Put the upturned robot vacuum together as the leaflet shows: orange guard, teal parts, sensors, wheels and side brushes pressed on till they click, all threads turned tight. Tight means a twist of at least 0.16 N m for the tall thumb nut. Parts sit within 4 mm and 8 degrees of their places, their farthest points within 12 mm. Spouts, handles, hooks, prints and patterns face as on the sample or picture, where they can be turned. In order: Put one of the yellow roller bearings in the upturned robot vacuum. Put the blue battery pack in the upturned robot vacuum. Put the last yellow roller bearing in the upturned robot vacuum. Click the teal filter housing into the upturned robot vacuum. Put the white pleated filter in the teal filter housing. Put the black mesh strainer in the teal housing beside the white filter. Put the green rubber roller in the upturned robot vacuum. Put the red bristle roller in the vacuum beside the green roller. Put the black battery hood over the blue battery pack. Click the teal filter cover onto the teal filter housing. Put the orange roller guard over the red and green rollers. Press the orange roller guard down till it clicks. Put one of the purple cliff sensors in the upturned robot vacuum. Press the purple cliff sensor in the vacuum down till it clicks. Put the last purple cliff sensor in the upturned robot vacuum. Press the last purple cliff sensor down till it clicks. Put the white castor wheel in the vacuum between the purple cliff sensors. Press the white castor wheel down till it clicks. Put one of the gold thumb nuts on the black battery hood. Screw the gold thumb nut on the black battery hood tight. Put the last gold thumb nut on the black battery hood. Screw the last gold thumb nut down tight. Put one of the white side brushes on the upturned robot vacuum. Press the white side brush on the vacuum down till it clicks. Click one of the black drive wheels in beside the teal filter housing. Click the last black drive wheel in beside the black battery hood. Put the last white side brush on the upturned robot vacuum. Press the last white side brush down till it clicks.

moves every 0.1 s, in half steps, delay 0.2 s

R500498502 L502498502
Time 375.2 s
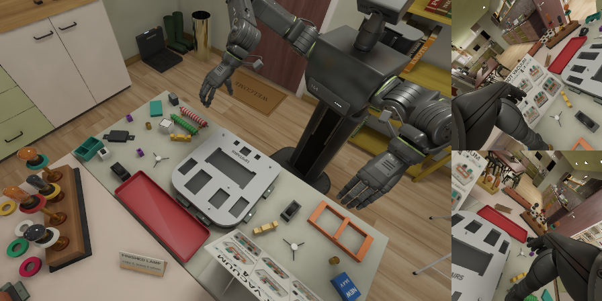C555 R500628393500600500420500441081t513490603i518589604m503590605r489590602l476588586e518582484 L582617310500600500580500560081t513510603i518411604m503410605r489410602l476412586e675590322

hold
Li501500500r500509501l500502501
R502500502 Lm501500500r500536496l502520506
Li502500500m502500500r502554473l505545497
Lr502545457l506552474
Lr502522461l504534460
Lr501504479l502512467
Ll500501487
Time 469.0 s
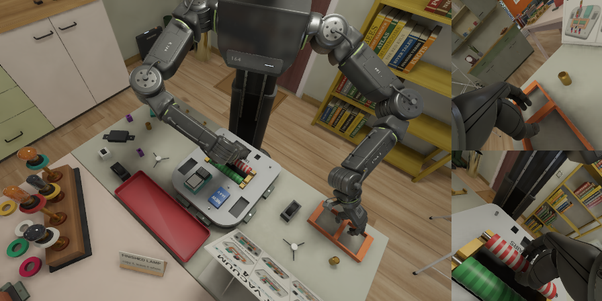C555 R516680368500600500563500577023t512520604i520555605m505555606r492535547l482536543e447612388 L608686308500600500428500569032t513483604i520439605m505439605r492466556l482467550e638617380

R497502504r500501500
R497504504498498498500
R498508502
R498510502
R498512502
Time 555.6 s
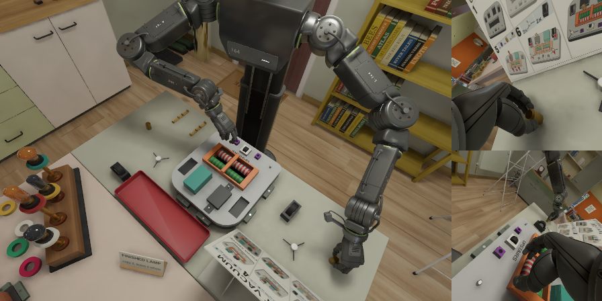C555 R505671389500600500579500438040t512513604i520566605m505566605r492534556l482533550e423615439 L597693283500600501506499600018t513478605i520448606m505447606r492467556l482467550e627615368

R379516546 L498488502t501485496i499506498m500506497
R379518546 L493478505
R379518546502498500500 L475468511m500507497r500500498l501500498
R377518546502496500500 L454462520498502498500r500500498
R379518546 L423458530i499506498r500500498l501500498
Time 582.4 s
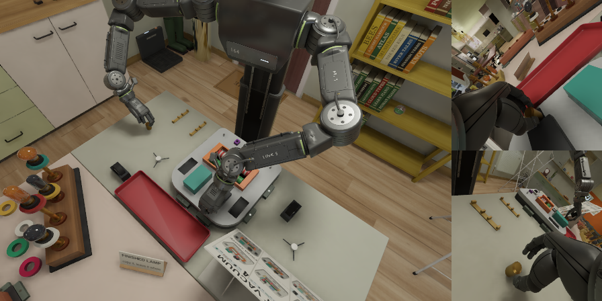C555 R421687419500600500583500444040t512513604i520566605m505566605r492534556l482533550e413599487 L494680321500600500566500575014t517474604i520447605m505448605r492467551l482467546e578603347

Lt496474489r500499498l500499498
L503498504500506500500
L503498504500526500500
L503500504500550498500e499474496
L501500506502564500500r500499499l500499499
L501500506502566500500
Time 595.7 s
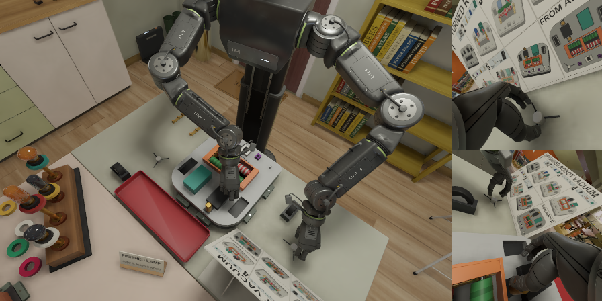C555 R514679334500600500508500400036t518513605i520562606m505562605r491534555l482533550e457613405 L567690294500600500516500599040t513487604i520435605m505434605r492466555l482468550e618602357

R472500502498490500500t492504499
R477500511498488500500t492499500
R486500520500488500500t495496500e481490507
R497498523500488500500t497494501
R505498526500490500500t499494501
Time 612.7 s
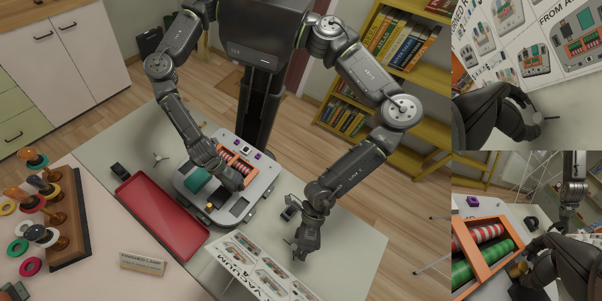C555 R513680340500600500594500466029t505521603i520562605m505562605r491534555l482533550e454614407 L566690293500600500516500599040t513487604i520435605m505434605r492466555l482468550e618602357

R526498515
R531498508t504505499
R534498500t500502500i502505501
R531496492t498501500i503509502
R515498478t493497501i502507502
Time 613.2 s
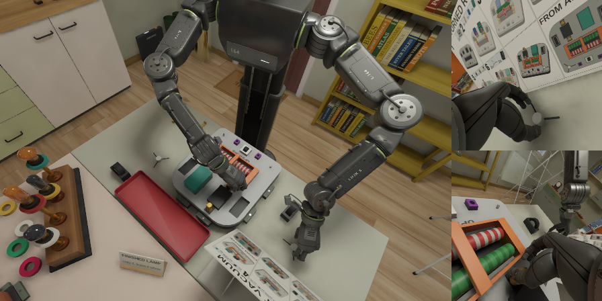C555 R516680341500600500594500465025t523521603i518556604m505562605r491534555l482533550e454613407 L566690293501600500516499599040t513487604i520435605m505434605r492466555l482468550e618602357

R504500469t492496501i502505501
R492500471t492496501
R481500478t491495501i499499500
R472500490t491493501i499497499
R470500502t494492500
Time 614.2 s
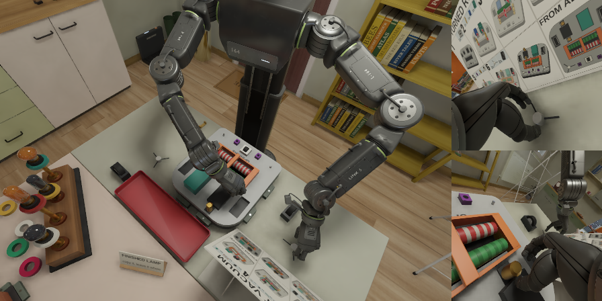C555 R514680337500600500594500466034t510515604i520561605m505562605r491534555l482533550e458615406 L566690294500600500516500599040t513487604i520435605m505434605r492466555l482468550e618602357

R500498516t503503500
hold
hold
Rt503504500
hold
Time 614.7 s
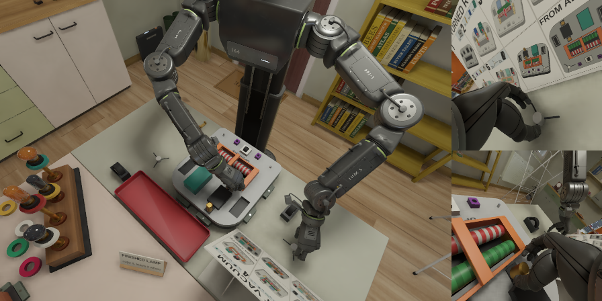C555 R513680341500600500594500466034t512515605i520561605m505562605r491534555l482533550e453613407 L566690294500600500516500599040t513487604i520435605m505434605r492466555l482468550e618602357

R493498505
R489494508t501504500
R489480508t500504500
R491468505t499501500
R490470501t498498500
R492482499
R492496499
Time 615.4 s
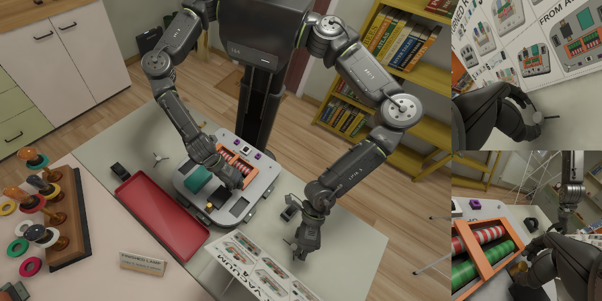C555 R512677341500600500594500466030t514520605i520561605m505562605r491534555l482533550e451612408 L566690294500600500516500599040t513487604i520435605m505434605r492466555l482468550e618602357

R496502501
R498504502
hold
hold
hold
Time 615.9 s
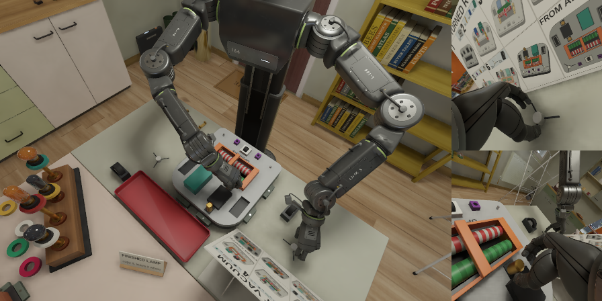C555 R510676341500600500594500466032t513517605i520561605m505562605r491534555l482533550e451612408 L566690294500600500516500599040t513487604i520435605m505434605r492466555l482468550e618602357

R501512506t500504500i500498500m501497500
R503524506502498500500t500506500i500496500m501495500
R503526506
R503518504500498500500t500505500i500496500m500495500
Rt500504500i500496500m500495500
Rt500499500i500496500m500495500
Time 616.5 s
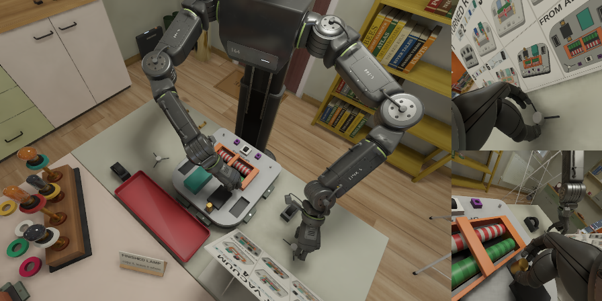C555 R511679341500600501594500467023t513522605i520558605m506558605r491534555l482533550e452614408 L566690294500600500516500599040t513487604i520435605m505434605r492466555l482468550e618602357

Ri500496500m500495500
R499500504500504500500i500496501m499500500
R498500502500524500500i500496500m500500499
R496500503500546502500t500507498i499498499m500496498e478472503
R497498504500562500500t501517495i498494497m500491496r500500498l501501498
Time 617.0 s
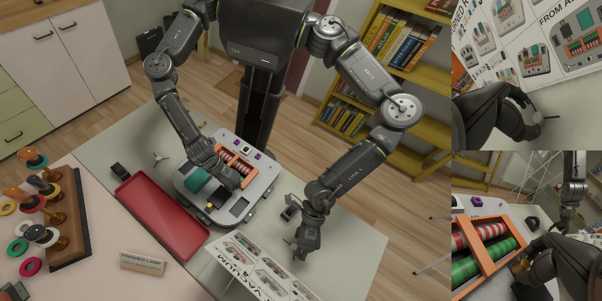C555 R511680341500600500594500467019t513522605i520553605m506553606r491534555l482533550e453614408 L566690294500600500516500599040t513487604i520435605m505434605r492466555l482468550e618602357

R497496504500566500500t502525491i498490496m499487495
R499496504500562498500t503527489i498487495m499485493r500500497
R500496502500552498500t503525490i498486495m499484493l500500498e497468492
R500496502498534498500r500500498
Rr500500498l500500498
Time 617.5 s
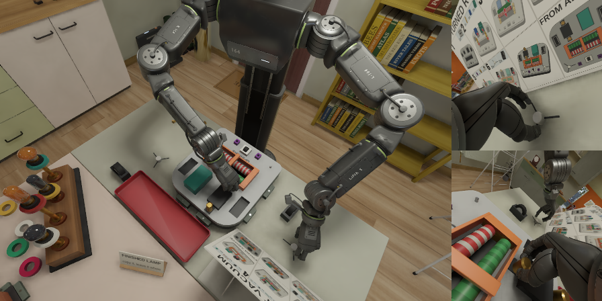C555 R511680341499600501573501432014t513526604i520553605m505554605r491534553l482533548e448607408 L566690294500600500516500599040t513487604i520435605m505434605r492466555l482468550e618602357

Rt502523491i498489496m499486494r500500498
Rt501518494i498492497m499489495r500500498l501501498
Rt502519493m499488495r500501498
R499498504500504500500t502523491i498490496m498486494r500501498l500501498
R499498504500524500500t503526489i498488496m498485493r500501498
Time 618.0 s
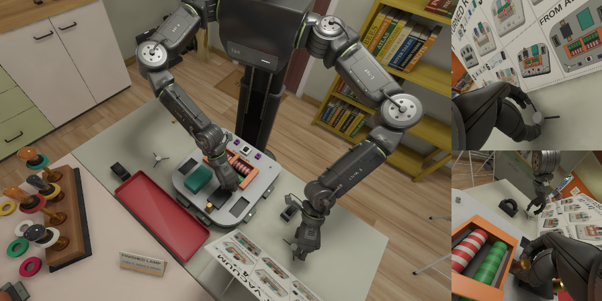C555 R511680341500600500563500422015t513525604i520552605m506553605r491534550l482534545e448605407 L566690293500600500516500599040t513487604i520435605m505434605r492466555l482468550e618603357

R499498504502548500500t501518493i498492497m499488494r500501498l500500498
R499498504500564500500t501517494i498492497m500488495l500501499
R498496502500566500500r500501499
R498496502498560500500t501518494i499491497
R498496502498554500500t502521492i499489496m499486493e518522498
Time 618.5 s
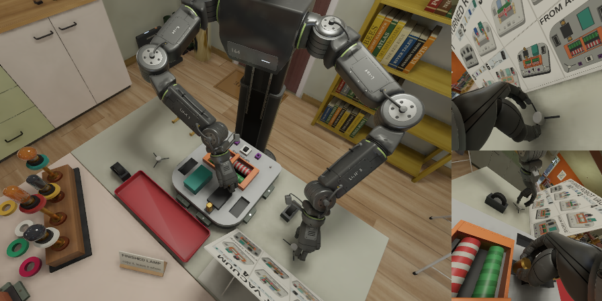C555 R511680341500600501539501408015t513526604i520553605m505553605r492535547l482535543e448608408 L566690293500600500516500599040t513487604i520435605m505434605r492466555l482468550e618603357

R498496502498546500500t501517494i499491497m499488494
R498496502500538500500
R499496504500524500500i498493498m499488495
Rt501518494
hold
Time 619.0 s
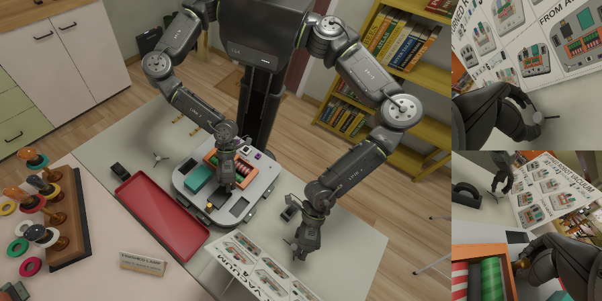C555 R511680341500600500504500400015t513525604i521552605m505553605r492536547l482535543e451614409 L566690293500600500516500599040t513487604i520435605m505434605r492466555l482468550e618603357

Rt501520493i498490497m500487494
Rt501523491i498489496m500486493
Rt501518494i498491497m500489495
Rt500506498i499497499m499496498
Rt500499500i500501500m499500500
R498494502t500499500i500502500m499501500
R498492502t500498500i500502500m500502500
R498488502t500498500i500502500m500502500
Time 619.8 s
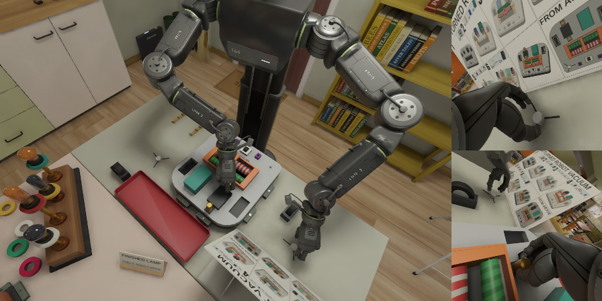C555 R511680341500600500501500400017t513524604i520554605m505554606r492536547l482535543e452615408 L566690293500600500516500599040t513487604i520435605m505434605r492466555l482468550e618603357

R499486504t500495500i500505500m500506500r500499501l500499501
R501488504t500494500i500506500m500507500r500499504l500500502
Rr500499503l500499503
Rt499498500r500499506l501498505
Rm501501500
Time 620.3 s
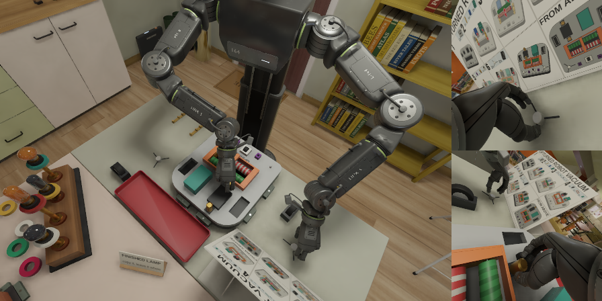C555 R511678341500600500501500400029t513518604i520560605m505560606r492535549l481535544e451613408 L566690294500600500516500599040t513487604i520435605m505434605r492466555l482468550e618603357

Rr500499504l500500502
R498500500r500500502l500500501
R499504494l500500501
R500508486
R510508481500492500500l500500501
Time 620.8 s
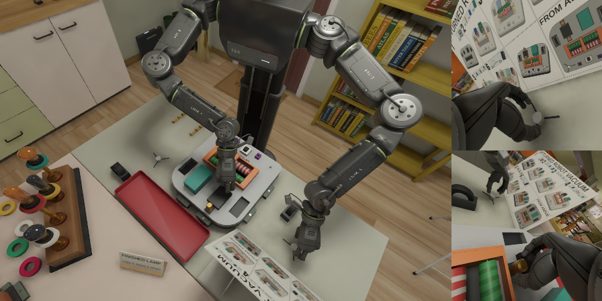C555 R511678341500600500501500400032t512517604i520561605m505562606r492534555l482533548e451613408 L566690294500600500516500599040t513487604i520435605m505434605r492466555l482468550e618603357

R519504479500484500500
R522500481500476500500
R518498482498474500500t501504500
R508498481498474500500t501507500
R499498480498476500500t500510499
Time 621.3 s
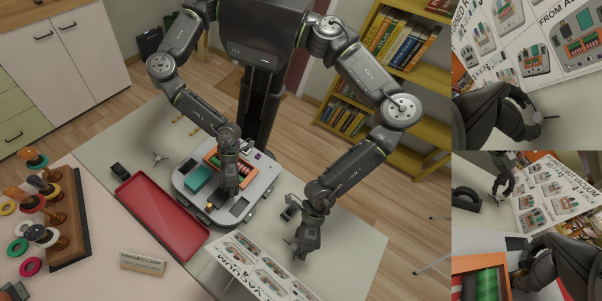C555 R514679337500600501511501401039t512511605i520561605m505562606r492534555l482533550e455614406 L566690294500600500516500599040t513487604i520435605m505434605r492466555l482468550e618603357

R489498481500474500500t498512499
R484498484500474500500t496512499e497482496
R479498491500474500500t493509499e494482497
R478498499498474500500t491504499e486482502
R481500511498474500500t491499500
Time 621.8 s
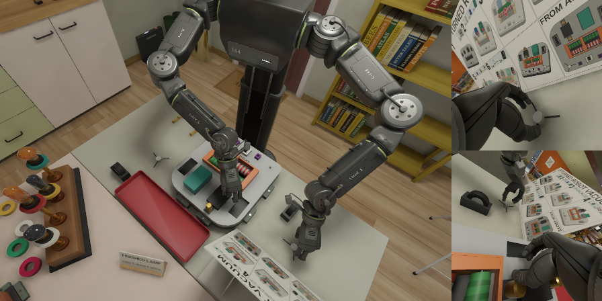C555 R514679333500600501530501404027t519522604i520561605m505562606r492534555l482533550e456611405 L567690294500600500516500599040t513487604i520435605m505434605r492466555l482468550e618603357

R488500518500474498500t493495500
R495500525500474498500t496492501
R504500528500474500500t499491501
R510498531500474500500t502489502
R516498530500476500500t505489502
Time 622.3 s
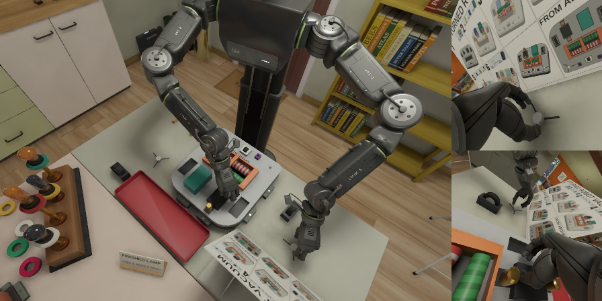C555 R511679335500600500547500412024t507526603i520561605m505562606r492534555l482533550e452608406 L566690293500600500516500599040t513487604i520435605m505434605r492466555l482468550e618602357

R521498525500476498500t509491502
R525498519500476500500t510495501
R525498509500474500500t511499501
R524498501500474500500t509503500
R519498491500474500500t505506500
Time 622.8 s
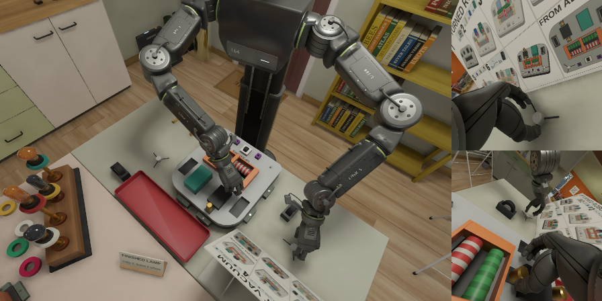C555 R515679339500600500563500422040t510509605i520561605m505562606r492534555l482533550e451607406 L566690294500600500516500599040t513487604i520435605m505434605r492466555l482468550e618602357

R512498486500476498500t502507499
R504498483500476498500t499508499
R498498484500474500500t496508499
R492500487500474500500t494507499
R485500490500474500500
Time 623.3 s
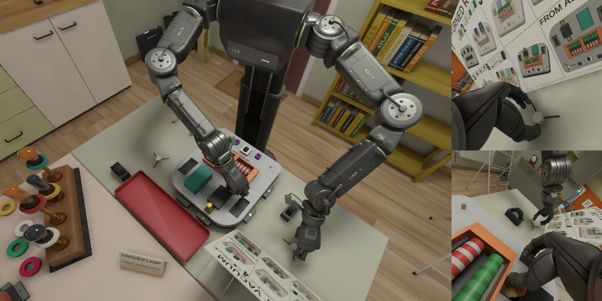C555 R518679337500600500576500435034t522515604i520561605m505562606r492534555l482533550e455609405 L566690294500600500516500599040t513487604i520435605m505434605r492466555l482468550e618602357

R480500499500474500500t490500501
R479500509498474500500t489496501
R480500519498474500500t489492502
R483502526500474500500t492489502
R490502532500474500500t496486502
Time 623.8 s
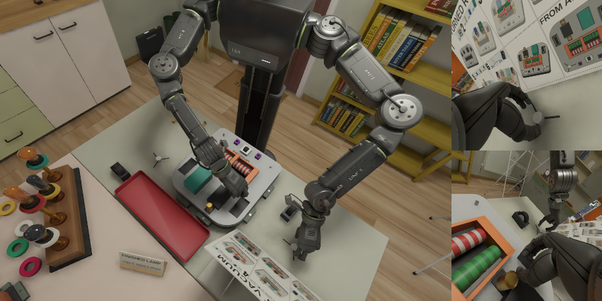C555 R516679335500600500587500452022t513527603i520561605m505562606r492534555l482533550e457613405 L566690293500600500516500599040t513487604i520435605m505434605r492466555l482468550e618602357

R494500533500476500500t501486502
R499500526500484500500t505489501
Rt508494501
Rt508499500
Rt506502500
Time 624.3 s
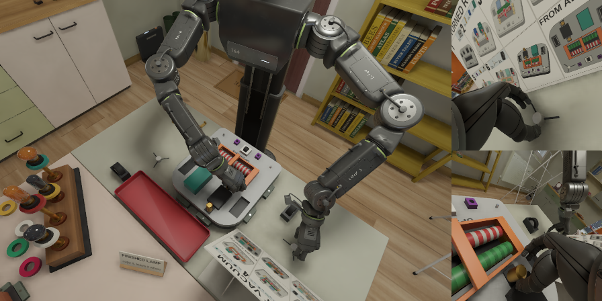C555 R514679340500600500594500467038t507511604i520561605m505562606r492534555l482533550e455615407 L566690293500600500516500599040t513487604i520435605m505434605r492466555l482468550e618602357

Rt505504500i500501500
R501498504t504506500e503494496
R505498509t503507500
R510498513t501508500
R516498512t500508499
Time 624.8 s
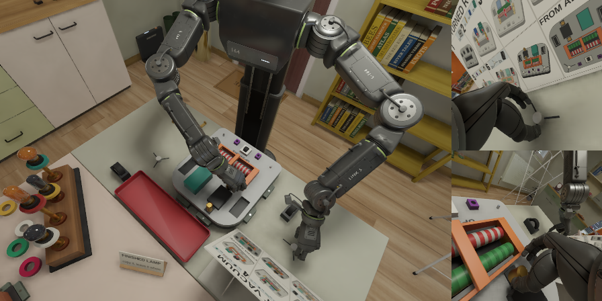C555 R515679341500600500594500467038t514511605i520561605m505562606r492534555l482533550e455614407 L566690294500600500516500599040t513487604i520435605m505434605r492466555l482468550e618602357

R519498506t500509499
R522498495t499509499
R518498486t498509499
R514498480t496508499
R505498475t494508499
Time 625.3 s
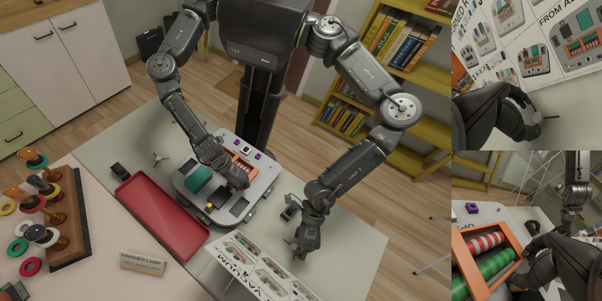C555 R518679342500600500594500467034t518515605i520561605m505562605r492534555l482533550e455614406 L566690294500600500516500599040t513487604i520435605m505434605r492466555l482468550e618602357

R497500476t491507499
R489500479t489507499
R480500488t490500500
R478498499t494496500
R477498511t496495501
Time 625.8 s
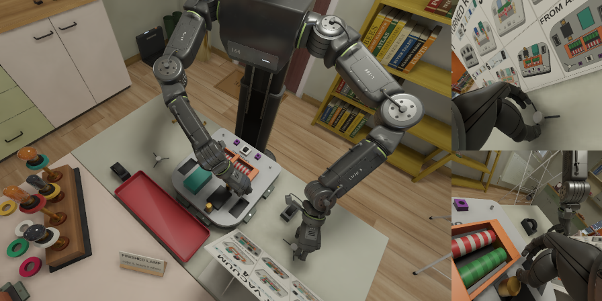C555 R519679337500600500594500467024t512525603i520562605m505562606r492534555l482533550e461615404 L567690293500600500516500599040t513487604i520435605m505434605r492466555l482468550e618602357

R483498520t499493501
R487498526t502491501
R494500529t505490502
R495500525t508489502
Rt512488503
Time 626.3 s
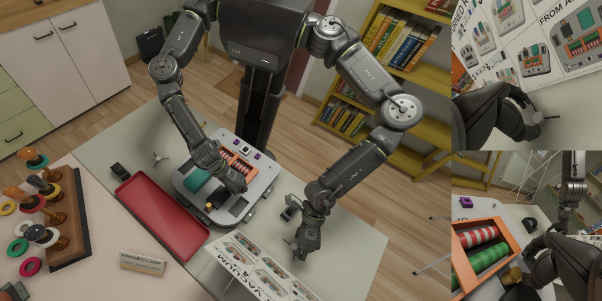C555 R515679338500600500594500467026t503523602i520562605m505562606r492534555l482533550e457615406 L567690293500600500516500599040t513487604i520435605m505434605r492466555l482468550e618602357

Rt515487503
R498500514t518485503
Rt521485503
Rt524484502
R497502510t526484502
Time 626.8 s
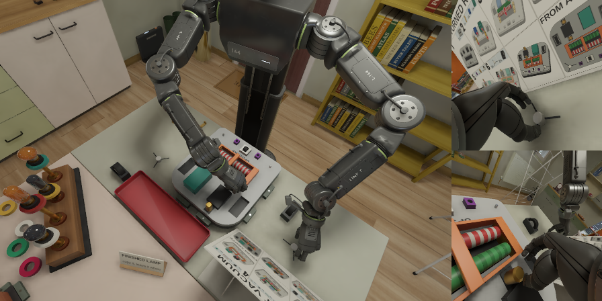C555 R515679339500600499595500468026t500523602i520562605m505562606r492534555l482533550e455614407 L567690293500600500516500599040t513487604i520435605m505434605r492466555l482468550e618602357

R496502501t527484501
R498498488t523494499
R499498474t499505500
R498494472t490509501
R498478482t490509501
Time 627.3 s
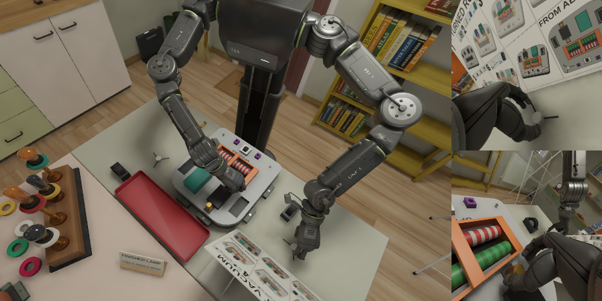C555 R514679339500600500594500467043t528506604i520562605m505562606r492534555l482533550e456615406 L566689294500600500516500599040t513487604i520435605m505434605r492466555l482468550e618602357

R497466496t491512500e495478493
R492468517t492511499e474474501
R486480532t494506499e465484509
R483490539500500500500t498501500e462492515
R482500535t501498500
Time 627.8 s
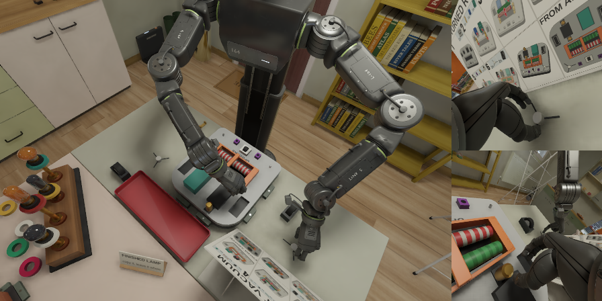C555 R513675336500600500594500467031t513518604i520562605m505562606r492534555l482533550e457612405 L566690293500600500516500599040t513487604i520435605m505434605r492466555l482468550e618602357

R489504522
R495506511
hold
R501502504
hold
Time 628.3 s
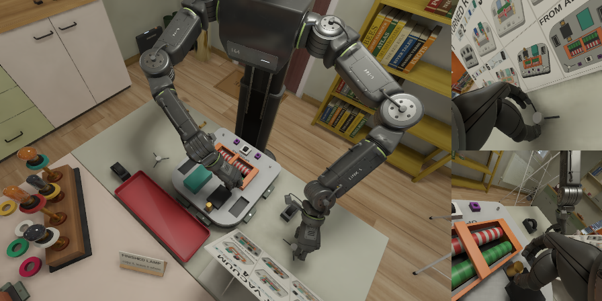C555 R511675341500600500594500467032t513517604i520562605m505562606r492534555l482533550e451611408 L566690293500600500516500599040t513487604i520435605m505434605r492466555l482468550e618602357

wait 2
R498512502t500504500i500495500m500495500
R496524503t500505500m500494500
R497526504i500495500m500494500
R499518504t500504500i500495500m500494499
R499508504t500503500i500495500m500494500
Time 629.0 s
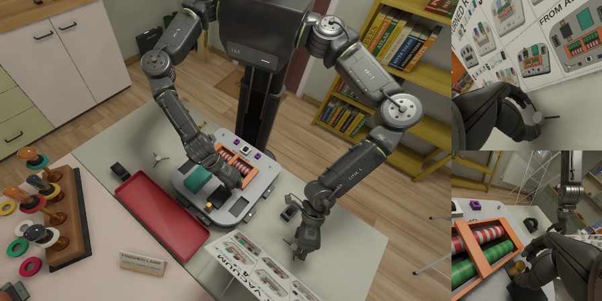C555 R511677341500600500594500467026t513520604i520558605m505558606r492534555l482533550e452613408 L566690294500600500516500599040t513487604i520435605m505434605r492466555l482468550e618602357

Rt500503500i500495500m500494500
Rt500504500i500499500m499500500
R499500504500504500500t500504499i499497499m500497498
R496500503500522500500t501514496i499492497m500492496r500500498l501500499
R498500502500546500500t502523491i498487495m500487494l501500498
